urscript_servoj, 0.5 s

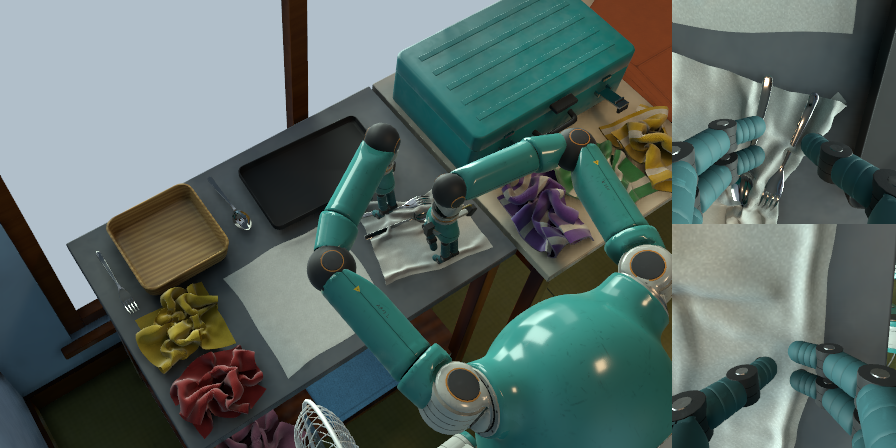R joints 111 45 -72 106 91 -91 -93, 451 -25 811, -3 0 -100, -100 2 3, 8, tips 0 -14 145, 12 11 146, -12 11 146. L joints 120 42 -71 73 -87 96 59, 597 56 883, 1 0 -100, 100 3 1, 25, tips 0 21 145, 12 -21 146, -12 -21 146. Torso joints 349. Base. Camera -211 707 2466, 43 -29 -85, -53 -85 2
servoj([1.9384, 0.7856, -1.2526, 1.8563, 1.5864, -1.5873, -1.6261]) # right
rq_move(239) # right
set_thumb([0.000, -0.014, 0.145]) # right
set_index([0.012, 0.011, 0.146]) # right
set_middle([-0.012, 0.011, 0.146]) # right
servoj([2.0929, 0.7287, -1.2453, 1.2675, -1.5114, 1.6734, 1.0351]) # left
rq_move(205) # left
set_thumb([0.000, 0.021, 0.145]) # left
set_index([0.012, -0.021, 0.146]) # left
set_middle([-0.012, -0.021, 0.146]) # left
set_torso([0.349])
set_base([0.000, 0.000, 0.0000])

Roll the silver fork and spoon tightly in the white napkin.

servoj([1.9464, 0.8506, -1.2206, 1.8409, 1.6250, -1.6186, -1.6967]) # right
rq_move(231) # right
set_thumb([0.000, -0.015, 0.145]) # right
set_index([0.012, 0.014, 0.146]) # right
set_middle([-0.012, 0.014, 0.146]) # right
servoj([2.0612, 0.7442, -1.2529, 1.3428, -1.5190, 1.6515, 1.1539]) # left
rq_move(202) # left
set_thumb([0.000, 0.022, 0.146]) # left
set_index([0.012, -0.021, 0.147]) # left
set_middle([-0.012, -0.021, 0.147]) # left
